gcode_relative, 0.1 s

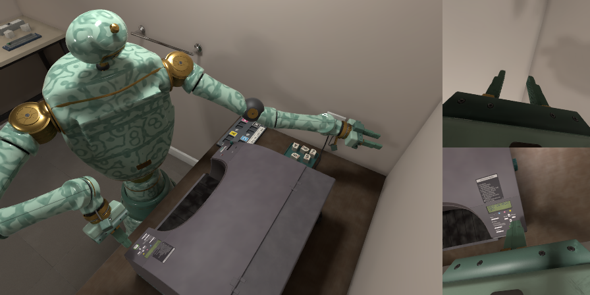R 428 -175 255, 43 16 -89, 35 -94 0, 0. L 617 770 259, 74 64 -21, -65 76 1, 46. Base. Camera 877 -134 1041, -56 38 -74, 58 81 -2

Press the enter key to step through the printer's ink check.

T1 G91 G1 X2.8 Y0.4 Z-3.7
T2 G91 G1 X-1.2 Y-0.2 Z0.6 A1.6 B1.7 C-2.0 S45.9
